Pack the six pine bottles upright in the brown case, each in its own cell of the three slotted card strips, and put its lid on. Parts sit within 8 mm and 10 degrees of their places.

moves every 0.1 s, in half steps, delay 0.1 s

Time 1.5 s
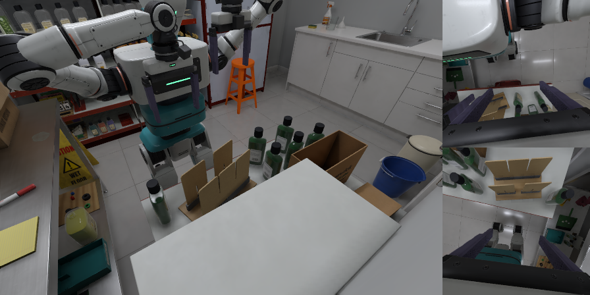C541 R460581396500600500419500441128e399527355 L505561441500600500581500559128e547513500

hold
R500494500 L500494500
R500480500e500482500 L500480500e500482500
R500464500e500464500 L500464500e500464500
R500456500e500456500 L500456500e500456500
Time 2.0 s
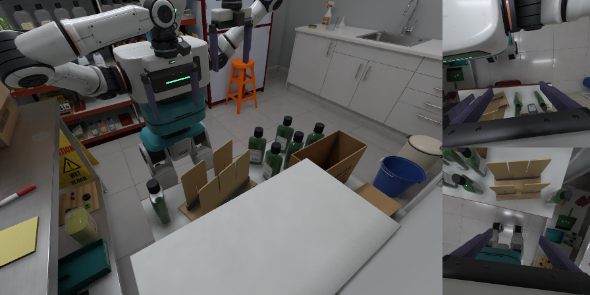C541 R460578396500600500419500441128e399525355 L506557441500600500581500559128e547512500

R500458500e500458500 L500458500e500458500
R500464500e500460500 L500464500e502460500
R500480500e500474498 L500480500e502474500
hold
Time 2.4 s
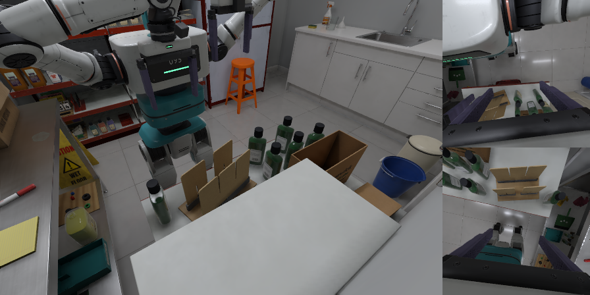C541 R460569396500600500419500441128e399516355 L505549441500600500581500559128e547502500

hold
hold
hold
hold
B505500500
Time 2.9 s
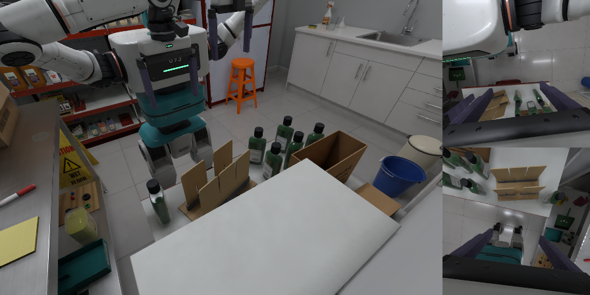C541 R460569396500600500419500441128e399515355 L505549441500600500581500559128e547501500

B518500500
B534500500
B546500500
L504502494 B549500500
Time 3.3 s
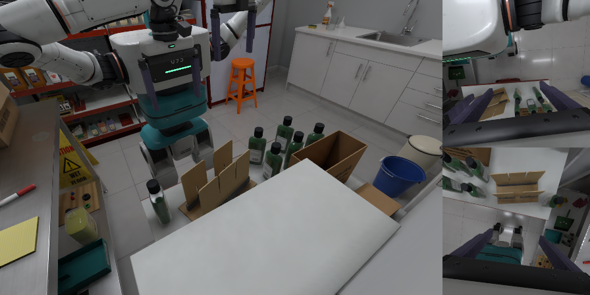C541 R466569388500600500419500441128e406515345 L511549433500600500581500559128e554501490

B545500500
B533500500
B516500500
hold
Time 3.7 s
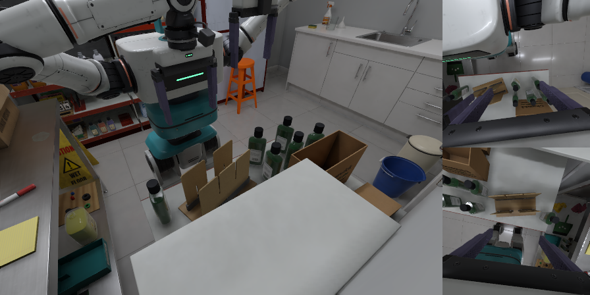C541 R476569374500600500419500441128e414515333 L522549418500600500581500559128e563501478

hold
hold
hold
hold
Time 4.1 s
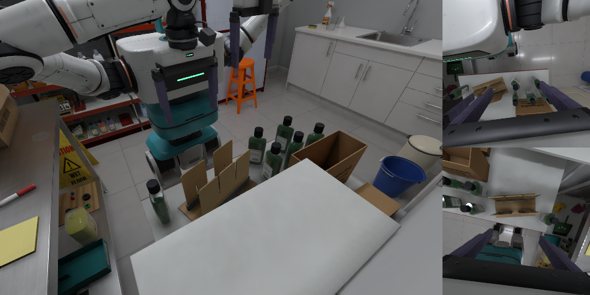C541 R476569374500600500419500441128e415515333 L521549419500600500581500559128e563501478

hold
R498504498500508500460
R499512490500520500460
R499522482500538500460
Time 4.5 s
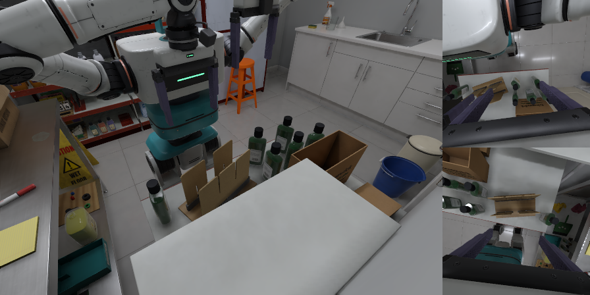C541 R476570373500600500416500445127e414515333 L521549419500600500581500559128e563501478

R500530476500552500460
R498536470500560500460
R496542464500564500460e474506496
R496546462500564500460e476506496
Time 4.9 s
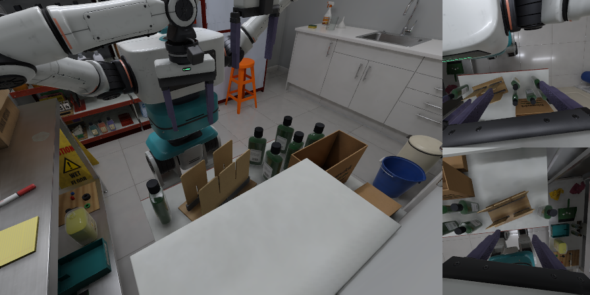C541 R476577367500600500402500483082e410517331 L522549418500600500581500559128e563501478

R499546460500564500460e478510495
R498546462500566500477
R498544464498566500500
R498538468498562500500
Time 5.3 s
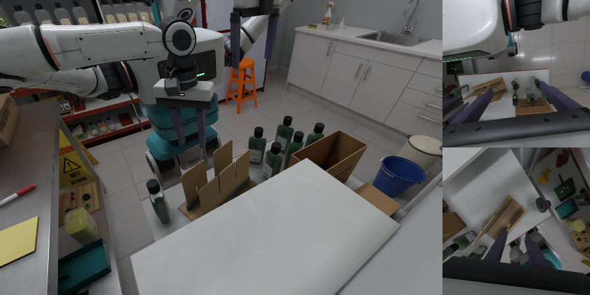C541 R476586360500600501404499526048e406519330 L522549418500600500581500559128e563501478

R498532472500556500500
R497524480500542500500
R499514488498526498500
R500506494498512498500
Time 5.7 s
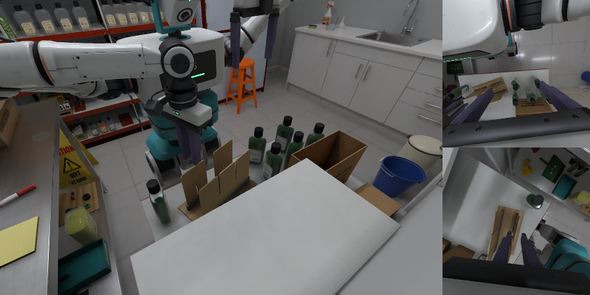C541 R475594353500600500424499565026e404521329 L522549418500600500581500559128e563501478

hold
hold
hold
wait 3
R500512502
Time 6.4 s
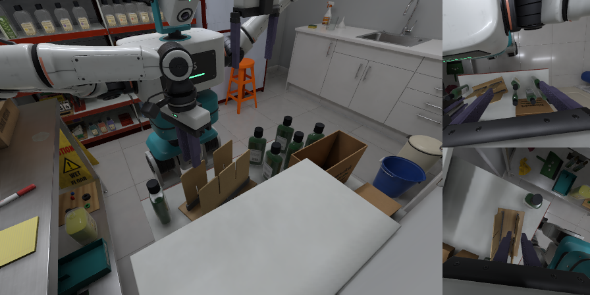C541 R475594353500600500426500567026e404521329 L522549418500600500581500559128e563501478

R500526502e504504498
R500540500e506508496
R500546500
R500542502
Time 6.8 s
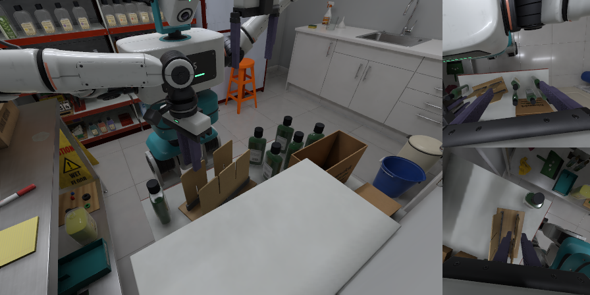C541 R475601353500600500426500567026e405523328 L522549418500600500581500559128e563501478

R500532502
R500518500
hold
hold
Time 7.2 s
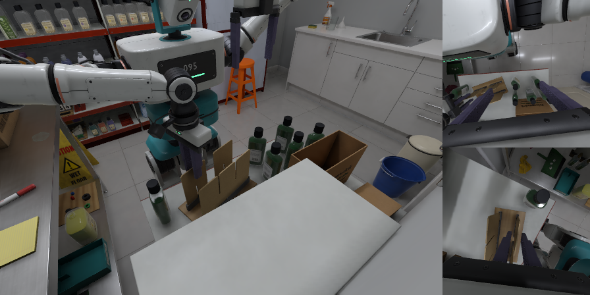C541 R475607353500600500426500567026e406525327 L522549418500600500581500559128e563501478

R500498500500500500474
hold
hold
hold
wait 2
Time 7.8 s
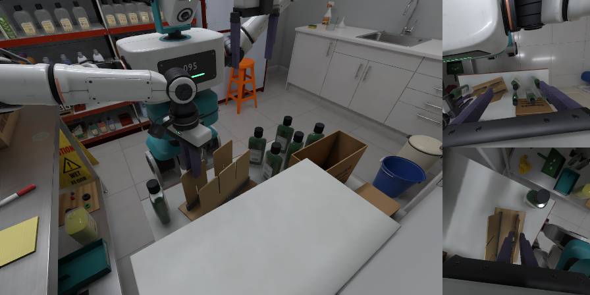C541 R475606353500600500426500567007e406525327 L522549418500600500581500559128e563501478

hold
hold
R500490500
R500476502
R500454500
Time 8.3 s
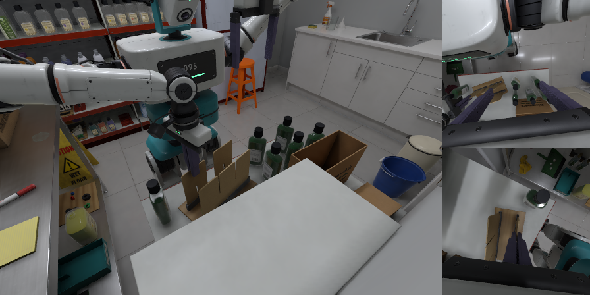C541 R475606353500600500426500567002e406525328 L522549418500600500581500559128e563501478

R500434500
R500414500e491464517
R500402500e493460520
R502398498500492502500e499462520
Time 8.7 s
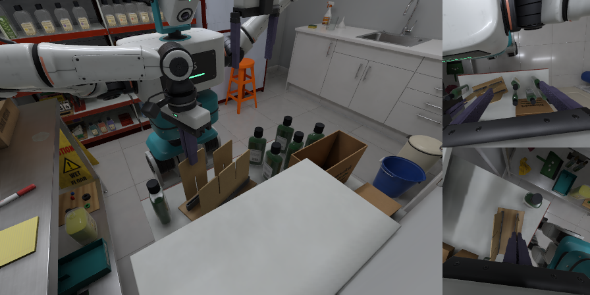C541 R475589353501600500426501567002e403517331 L522549418500600500581500559128e563501478

R506400496500480502500e507468518
R512404495500464500500e515474515
R518414493500450500500e523480511
R525434492500442500500e532488506
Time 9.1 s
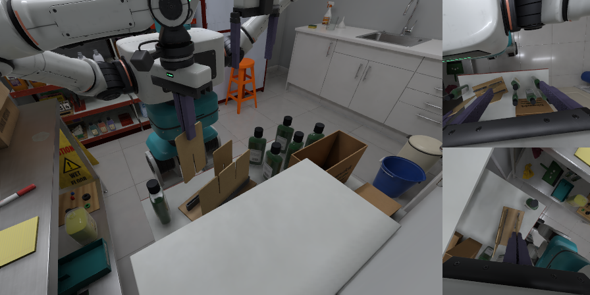C541 R477569353500600500416500555002e404513334 L522549418500600500581500559128e563501478

R529456490500438502500e536496502
R529478488500436502500
R529492488500436500500
R529500486500436498500e528510496
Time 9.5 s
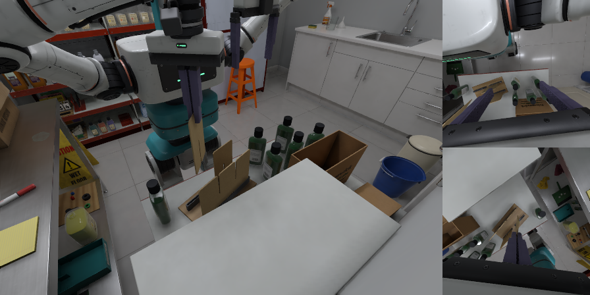C541 R482558350499600500401499511002e412511335 L522549418500600500581500559128e563501478

R529502488500436500500e522496505
R529500488498436500500e524496506
R529498490498436498500e524502502
R525500492500440500500e518496507
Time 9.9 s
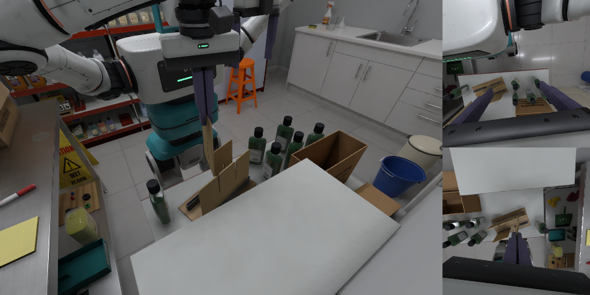C541 R489558348500600500407500463002e418512335 L522549418500600500581500559128e563501478

R519502491500446500500e514494507
R512500495500458498500
R506500496500474498500
R502500498498488500500
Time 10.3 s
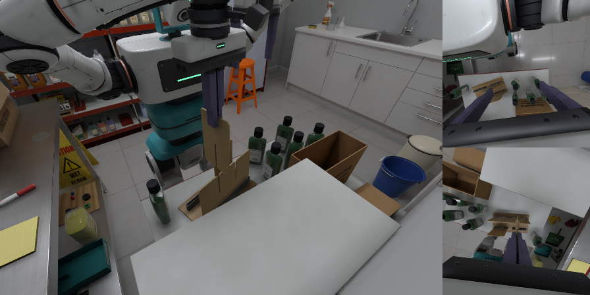C541 R493558346500600500429500430002e421512335 L522549418500600500581500559128e563501478

hold
hold
hold
hold
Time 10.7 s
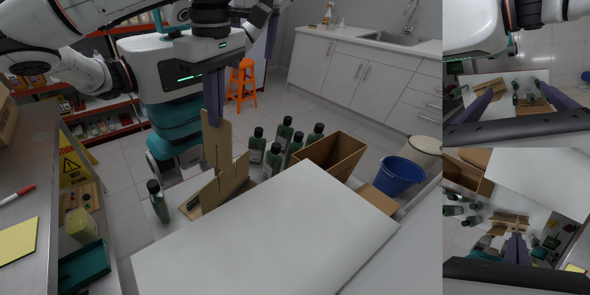C541 R493558346500600499433500426002e422512335 L522549418500600500581500559128e563501478

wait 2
R500520500
R498538502
R498542502502500500500
R500540500
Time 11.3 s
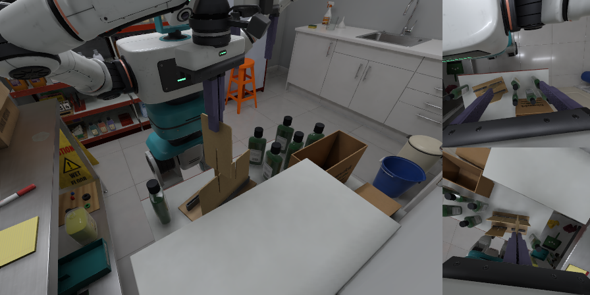C541 R493562346500600499433500426002e421514334 L522549418500600500581500559128e563501478

R500550500
R500564500e495520488
R502580498e497526486
R502590498e499536484
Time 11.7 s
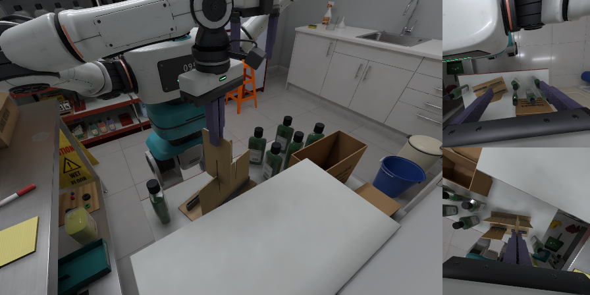C541 R493574346500600500433500426002e420519331 L522549418500600500581500559128e563501478

R502594498e501540484
R502588498e503536486
R500566498
R500540500
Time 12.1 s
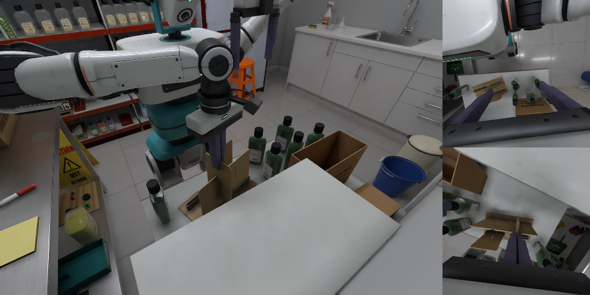C541 R494594346500600500433500426002e421527328 L522549418500600500581500559128e563501478

R500518500
hold
R500500500
hold
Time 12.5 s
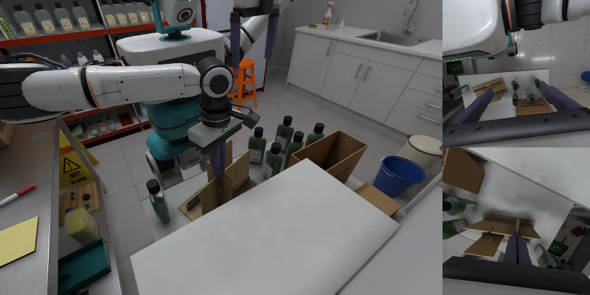C541 R494599345500600500433500426002e421529327 L522549418500600500581500559128e563501478

R500500500500500500524
hold
hold
hold
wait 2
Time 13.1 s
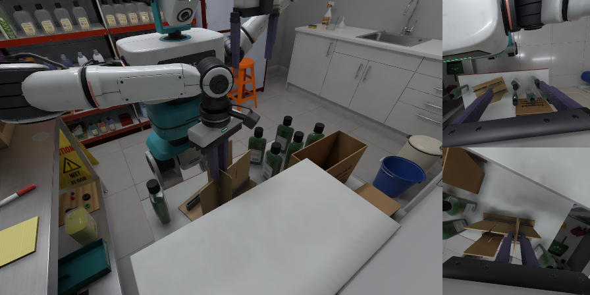C541 R494599345500600500433500426026e421529327 L522549418500600500581500559128e563501478

hold
hold
R500488500 L496506494500492500460
R500474500 L493514488500482500460
R500460500 L485526477500466500460
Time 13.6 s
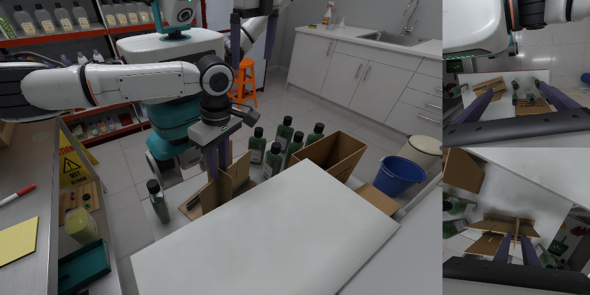C541 R494597346500600500433500426026e420528327 L521550417500600500577500564128e562501477

R498450500 L480538467500450500500
R486458499 L475548456500442500460e489486459
R470476496 L471556448500440500460
R448490493 L467560444498438500460
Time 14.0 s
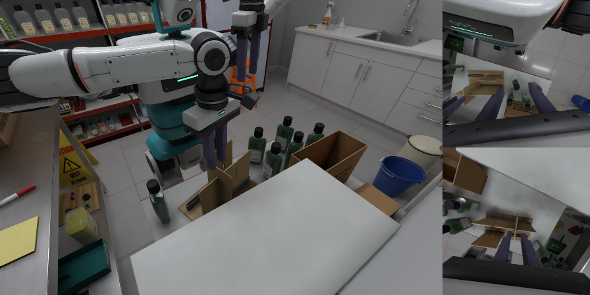C541 R491589345500600500433500426026e419525328 L516559410500600501549499587057e560498471

R427496489 L467560444498438500478
R409500488e410506498 L467558446498438500500e461476447
R399500488 L467558446498436500500e455476447
R393500487 L467558446498436502500e453480443
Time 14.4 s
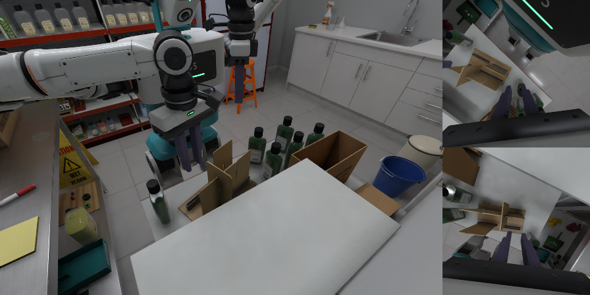C541 R474588343501600500433500426026e404526327 L509572397501600501504499600026e553493459

R393500487 L467558444498438502500e450484441
R395500485 L469558444498438500500
R397500485 L469558446498438500500
R407500488 L473550452498440500500
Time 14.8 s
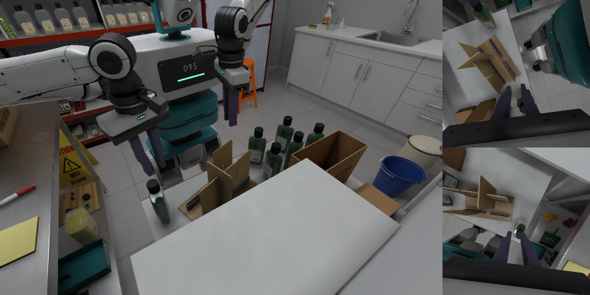C541 R451588340501600500433501426026e379532331 L502585385500600501457499590026e542490445

R420500491 L476542462498446500500
R444500494 L484528473498460500500
R466500496 L491516483498476502500
R486498497 L499508492498488502500e486496497
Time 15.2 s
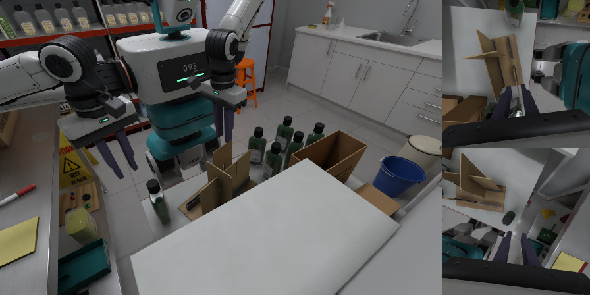C541 R436588339501600500433501426026e363540338 L497593378500600501428500570026e532490434

L500502498e490496501
R500500500500500502500 Le498498502
hold
hold
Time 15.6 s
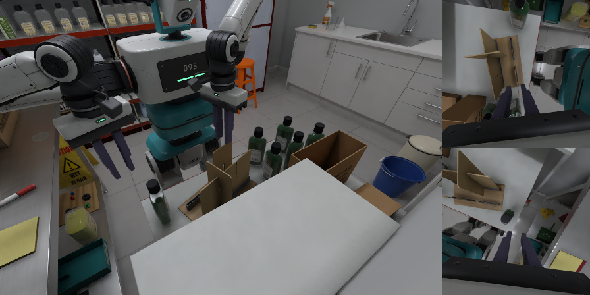C541 R435588338500600500433500426026e362541339 L497594377500600500426500567026e530490434

hold
hold
L500514500
L500528500
L498538500
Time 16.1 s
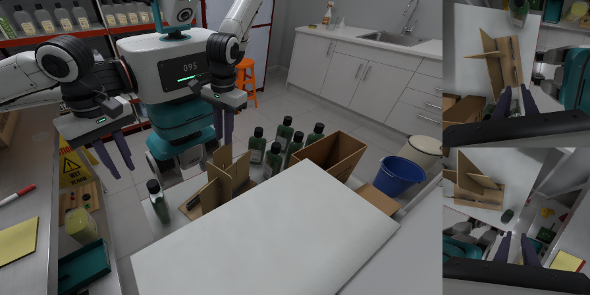C541 R435588338500600500433500426026e362541339 L497597377500600500426500567026e530490432

L498544500
L500542502
L500532502
L500516500
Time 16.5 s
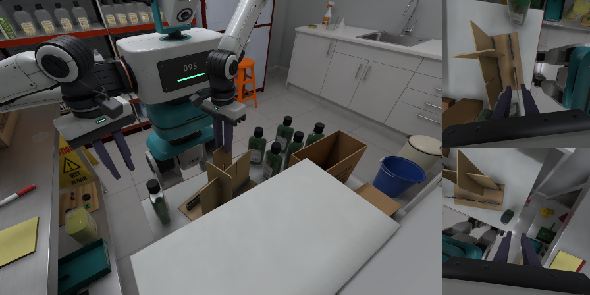C541 R435588338500600500433500426026e362541339 L497605377500600500426500567026e529492429

hold
hold
L500500500500500500474
hold
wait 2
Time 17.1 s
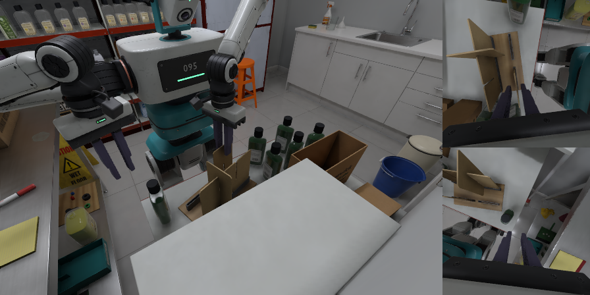C541 R435588338500600500433500426026e362541339 L497606377500600500426500567018e529493428

hold
hold
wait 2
L500488500
L500474500
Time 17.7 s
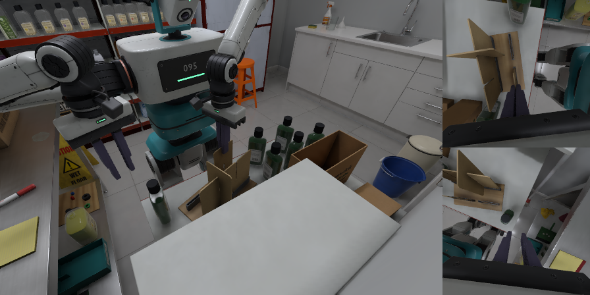C541 R435588338500600500433500426026e362541339 L497606377500600500426500567002e529493428

L500450500
L500430500
L500410500500494500500e499476542
L500398498500486500500e503480540
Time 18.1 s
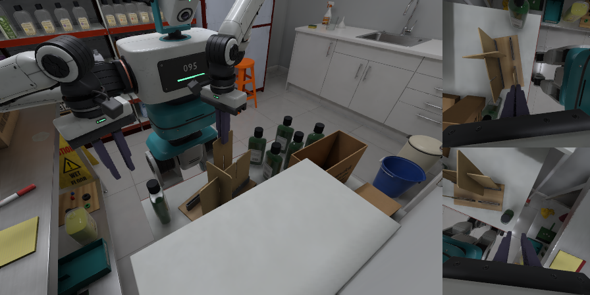C541 R435588338500600500433500426026e362541339 L497590377500600500425500566002e531489436

L500394496502470500500e510488531
L504396492502454500500e511494521
L509404483500444500500e505498510
L513418477500438498500e494498502
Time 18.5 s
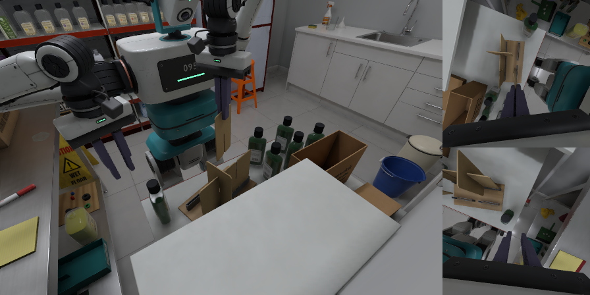C541 R435588338500600500433500426026e362540339 L498570376499600500411500545002e532487441

L516440473502434498500e484496493
L516462469500434500500e489502483
L518482467500434500500e489504481
L520496467500434500500e491508479
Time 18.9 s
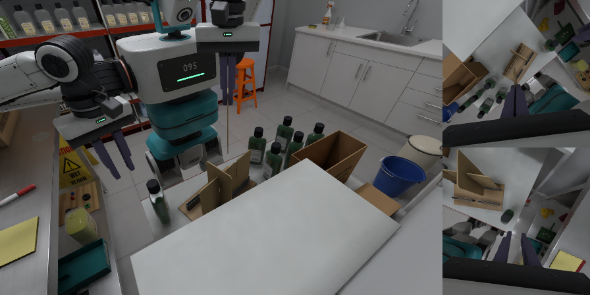C541 R435588338500600500433500426026e362540339 L502558369500600500401500490002e530487438

L518500467500434500500e495510478
L516502467500434498500e491508477
L516502471500438498500e497510480
L513500477498442500500e497508486
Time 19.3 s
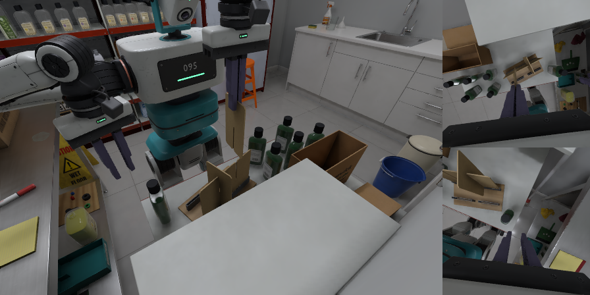C541 R435588338500600500433500426026e362540339 L505558363500600501414500448002e529489434

L509500483498456500500
L505500490500474500500
L502500496500488500500
hold
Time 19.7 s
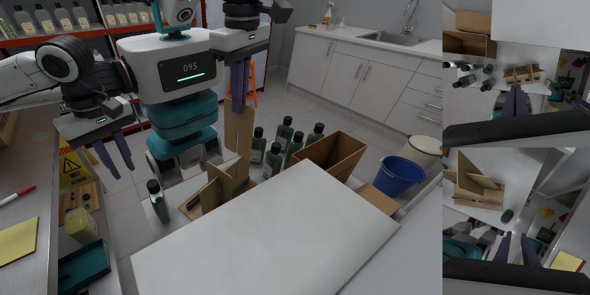C541 R435588338500600500433500426026e362540339 L507558359500600500432500426002e528490432

L500500500
hold
hold
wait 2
L500520500
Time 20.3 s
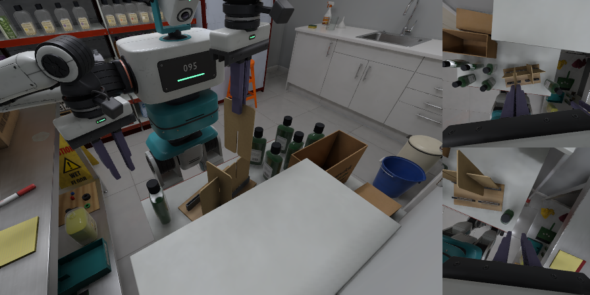C541 R435588338500600500433500426026e362540339 L507558359500600500433500426002e527490432

L498538500
L500542500
L500540500
L498550500
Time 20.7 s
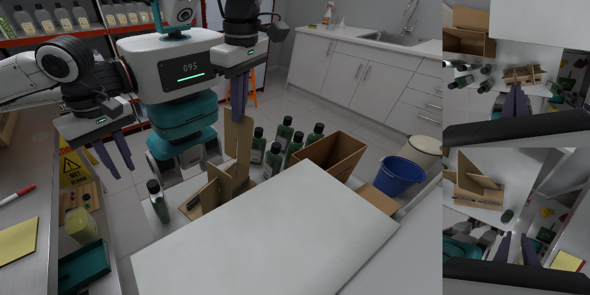C541 R435588338500600500433500426026e362540339 L507567359500600500433500426002e529491431

L500564500
L500580500
L500590500
L500594500e502518476
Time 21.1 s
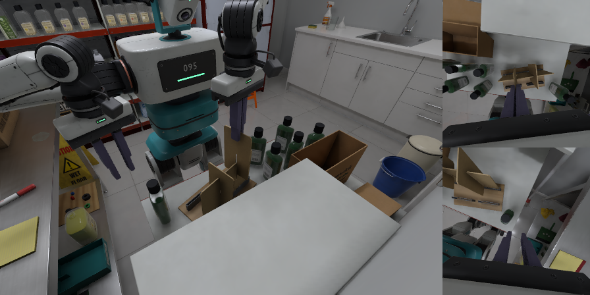C541 R435588338500600500433500426026e362540339 L507584359500600500433500426002e531494427

L498588500
L500566502
L500540500
L500518500
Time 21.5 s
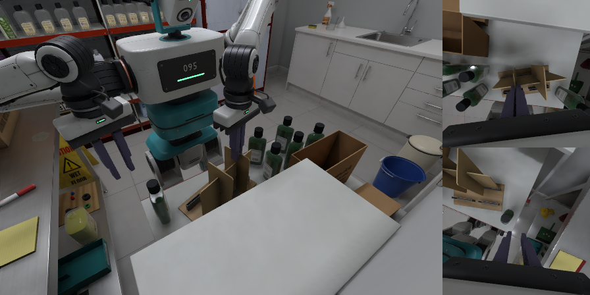C541 R435588338500600500433500426026e362540339 L506598360500600500433500426002e531497423

hold
hold
L500500500500502500524
hold
hold
